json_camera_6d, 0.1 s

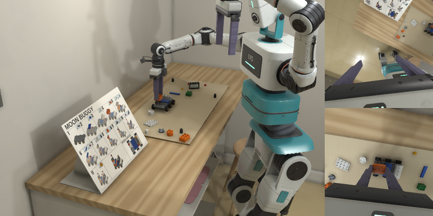R -22 -67 2127, 0 91 42, 37 -39 84, 46. L 229 -226 1424, 0 91 42, -19 -41 89, 128. Base. Camera 923, 0 -91 -42
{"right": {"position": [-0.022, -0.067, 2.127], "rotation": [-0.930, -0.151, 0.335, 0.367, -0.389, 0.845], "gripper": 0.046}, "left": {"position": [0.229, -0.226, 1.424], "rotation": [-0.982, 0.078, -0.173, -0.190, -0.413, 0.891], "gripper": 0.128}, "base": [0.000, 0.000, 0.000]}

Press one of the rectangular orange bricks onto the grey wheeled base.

{"right": {"position": [-0.023, -0.068, 2.128], "rotation": [-0.927, -0.159, 0.339, 0.375, -0.391, 0.841], "gripper": 0.036}, "left": {"position": [0.229, -0.226, 1.424], "rotation": [-0.982, 0.079, -0.173, -0.190, -0.413, 0.891], "gripper": 0.128}, "base": [0.000, 0.000, 0.000]}
